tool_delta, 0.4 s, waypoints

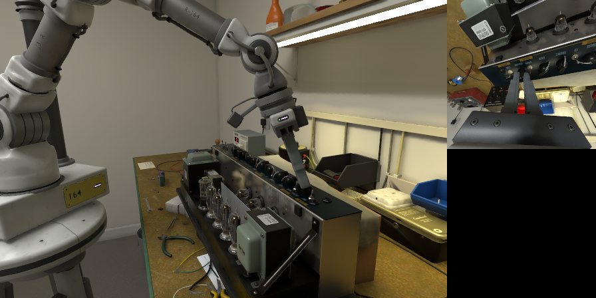R 146 178 486, 34 94 -7, 9 4 99, 9. Camera 404, -1 23 97, 100 3 0

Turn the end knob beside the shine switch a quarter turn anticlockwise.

R492499487500500502503
